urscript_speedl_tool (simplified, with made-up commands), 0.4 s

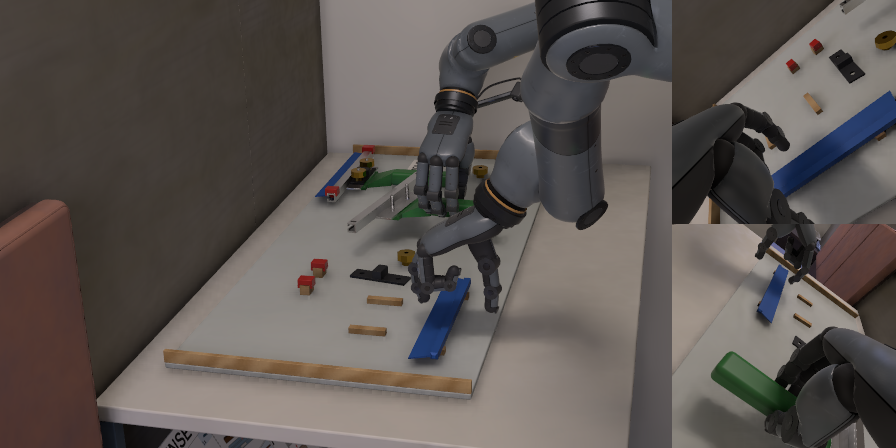R 148 582 1574, 1 100 -1, -45 0 -89, 21, tips 16 28 123, 25 65 125, 6 65 125, -14 66 121. L 119 595 1269, 1 100 0, 96 -1 -28, 49, tips 17 0 124, 27 -87 122, 6 -44 75, -13 -40 67. Camera 650, -2 36 93, 100 5 0

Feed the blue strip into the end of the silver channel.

right: speedl(in_tool([0.000, 0.000, 0.000, 0.00, 0.00, 0.00]), a=5)
right: rq_move(239)
right: set_thumb([0.000, 0.000, 0.000])
right: set_index([0.000, 0.000, 0.000])
right: set_middle([0.000, 0.000, 0.000])
right: set_ring([0.000, 0.000, 0.000])
left: speedl(in_tool([0.001, -0.001, 0.008, -0.01, 0.01, 0.00]), a=5)
left: rq_move(177)
left: set_thumb([0.001, -0.027, -0.024])
left: set_index([0.000, 0.017, -0.017])
left: set_middle([0.000, 0.000, 0.000])
left: set_ring([0.000, 0.000, 0.000])
